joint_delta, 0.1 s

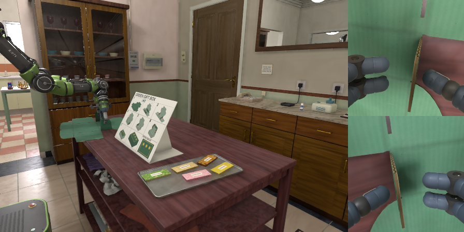R joints -14 30 59 -28 -99 -71, 624 -110 51, 2 18 -98, 11 98 19, 32, tips 0 -25 129, 12 24 131, -12 24 131. L joints -14 34 52 -29 -90 -82, 648 109 51, -2 -18 -98, 11 98 -18, 33, tips 0 25 129, 12 -25 130, -12 -25 130. Torso joints 694. Base. Camera 252 -1503 431, 54 81 -24, 84 -55 1

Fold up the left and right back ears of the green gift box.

R498500495474498501501t500499500i500500500m500500500 L501500492477504504501t500500500i500500500m500500500
